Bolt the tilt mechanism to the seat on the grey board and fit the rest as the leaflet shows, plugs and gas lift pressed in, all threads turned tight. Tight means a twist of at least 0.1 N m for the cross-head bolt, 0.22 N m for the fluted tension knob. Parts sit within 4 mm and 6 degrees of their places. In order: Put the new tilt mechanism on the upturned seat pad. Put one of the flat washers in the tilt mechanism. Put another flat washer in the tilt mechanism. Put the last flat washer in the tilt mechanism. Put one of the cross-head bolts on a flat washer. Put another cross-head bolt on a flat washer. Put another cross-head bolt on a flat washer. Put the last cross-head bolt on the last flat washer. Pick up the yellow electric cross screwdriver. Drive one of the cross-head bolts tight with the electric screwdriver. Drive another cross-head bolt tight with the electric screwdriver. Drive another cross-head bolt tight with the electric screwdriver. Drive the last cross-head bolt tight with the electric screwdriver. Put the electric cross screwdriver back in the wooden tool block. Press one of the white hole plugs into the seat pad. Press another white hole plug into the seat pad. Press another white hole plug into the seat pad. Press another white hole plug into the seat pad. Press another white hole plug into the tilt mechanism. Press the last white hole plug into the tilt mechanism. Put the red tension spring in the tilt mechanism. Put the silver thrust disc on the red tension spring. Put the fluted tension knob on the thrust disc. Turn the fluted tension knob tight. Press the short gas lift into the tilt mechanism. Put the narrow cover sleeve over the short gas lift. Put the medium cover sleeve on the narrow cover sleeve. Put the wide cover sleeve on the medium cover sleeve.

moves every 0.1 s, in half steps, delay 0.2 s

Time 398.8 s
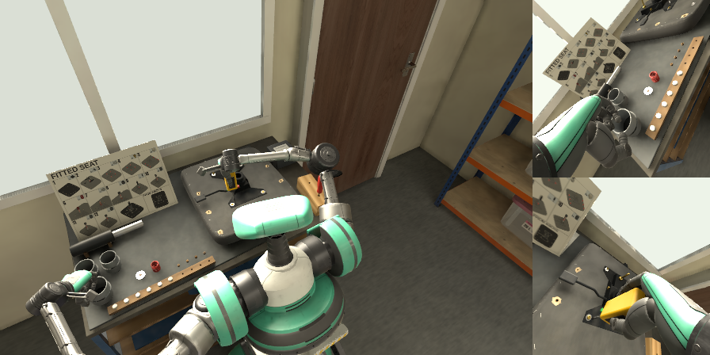C544 R466724481509599507467496594035t514520624i520571626m504571625r488571622l472586610e553691471 L365750374500600500501500400010t517471606i518435607m506457574r490460566l479461559e423708293

hold
hold
hold
R499512502500502500500
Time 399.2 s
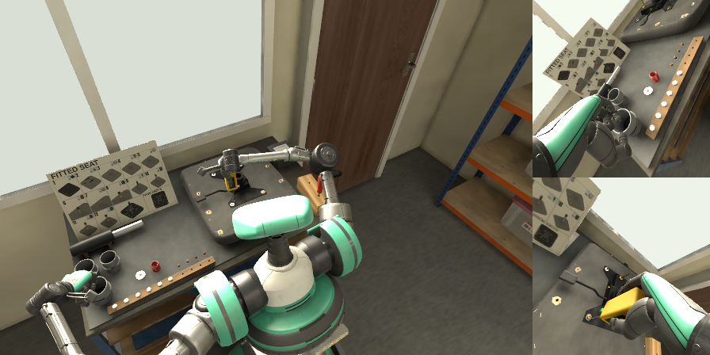C544 R466724481509599507467496594035t514520624i520571626m504571625r488571622l472586610e553691471 L365750374500600500501500400010t517471606i518435607m506457574r490460566l479461559e423708293

hold
R502510501
hold
hold
